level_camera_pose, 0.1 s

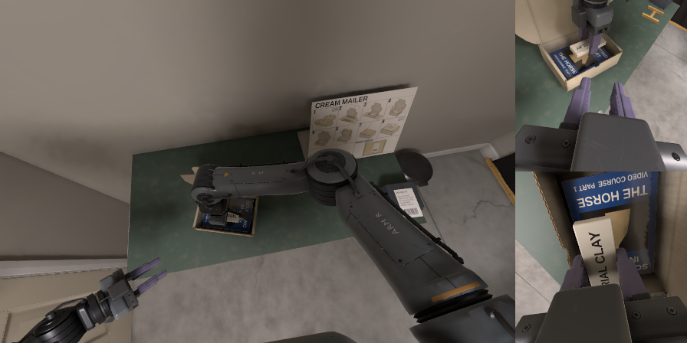R -123 773 139, -1 100 0, 12 0 99, 40. L -272 634 -33, 67 50 55, 63 -1 -77, 28. Base. Head -8 68. Camera 885, 0 93 37, 100 0 0
R469693285499600500512500599040 L432659242567550555563499423028 B500500500 E500500

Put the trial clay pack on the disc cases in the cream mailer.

R469694285499600500512500599036
